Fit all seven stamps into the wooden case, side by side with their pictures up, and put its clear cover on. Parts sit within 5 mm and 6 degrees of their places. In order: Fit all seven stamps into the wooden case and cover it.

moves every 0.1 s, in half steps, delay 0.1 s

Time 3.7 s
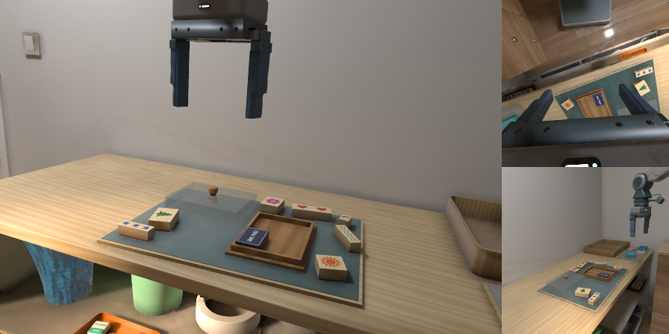C514 R488505359500600500419500558110e433421296

hold
B505500505
B517500518
B533501536
R501502506 B546502551
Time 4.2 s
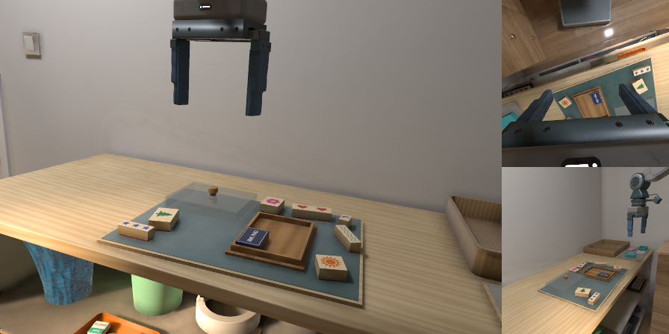C514 R488505364500600500417500556110e434421299

R499502505 B553503557
B553503556
B547502549
B535501536
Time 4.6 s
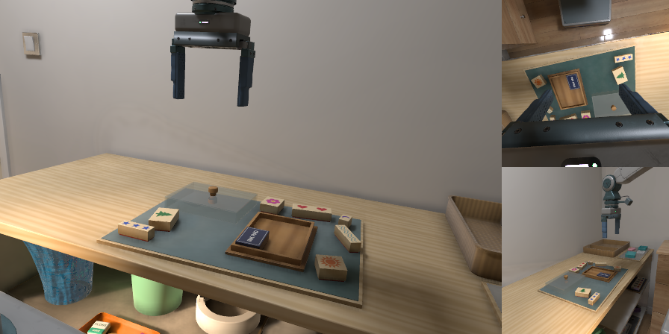C514 R482505396500600500409500541110e440421320

B519501520
R501498495
hold
hold
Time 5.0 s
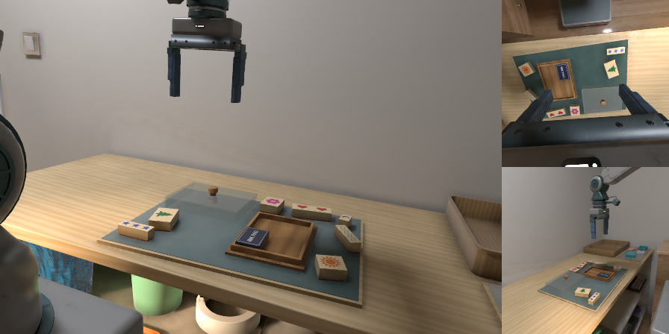C514 R479505405500600499407500536110e442421330

hold
hold
hold
R496512500
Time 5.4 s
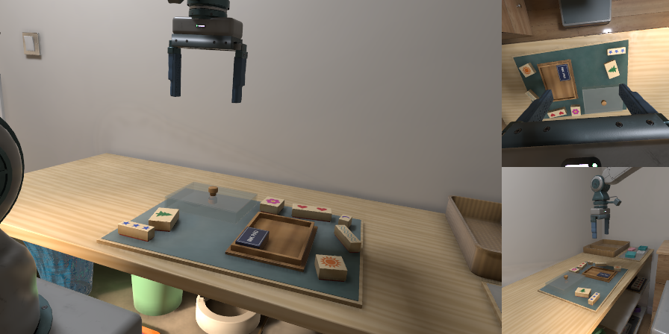C514 R480505404500600500407500536110e442421330

R491528501
R479552503
R465572504500498500474
R452588505
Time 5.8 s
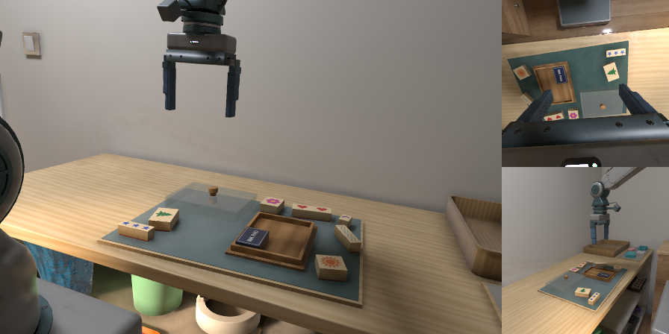C514 R476514405500600500407500536110e442422331

R443594505
R437596506
R437598506502498499500
R437598506
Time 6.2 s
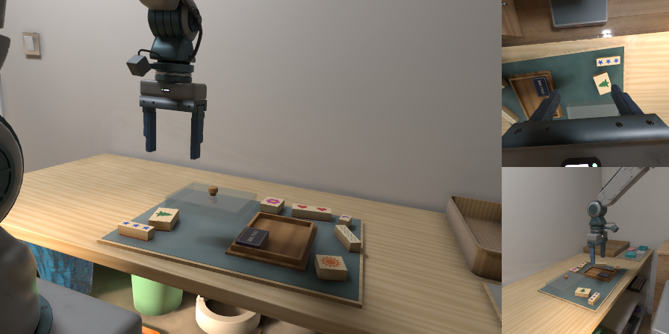C514 R464534406500600499406500535084e442423339

R439596507
R444590507501498502500
R452580505
R467558503
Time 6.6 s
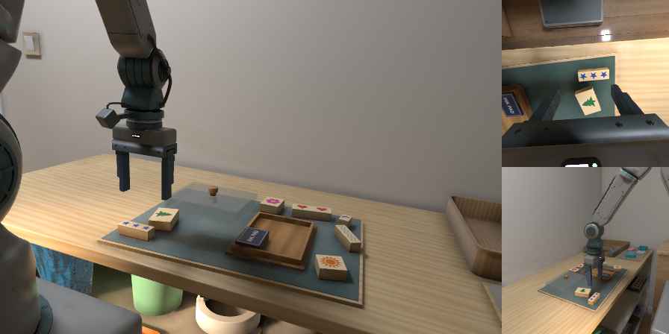C514 R451555408500600500406500533084e441428352

R479536500
R491516501
hold
R500500500
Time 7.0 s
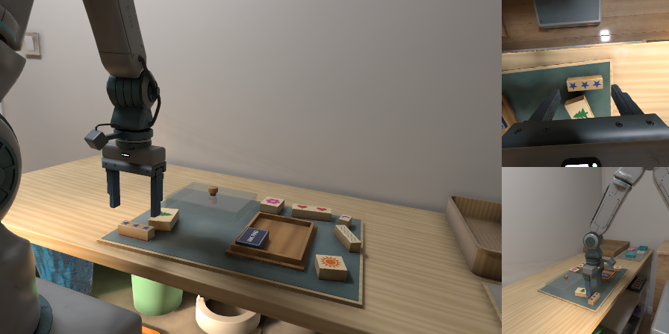C514 R447562408500600500406500533084e440431359

hold
R500500500
R501510502500498500500
R503524501
R503532501
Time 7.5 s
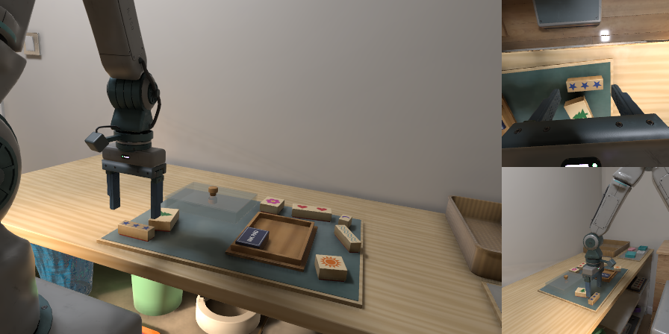C514 R447564408500600500405500532084e440432360

R502534499
R500530500
R500526500
hold
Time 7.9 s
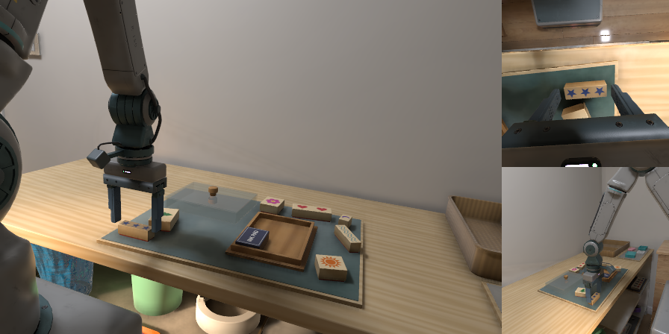C514 R448570408500600500405500532084e441435365

R500504500500500500460
R500500500500500500460
R500500500500500500460
R500500500500500500490
R503498501500500500490
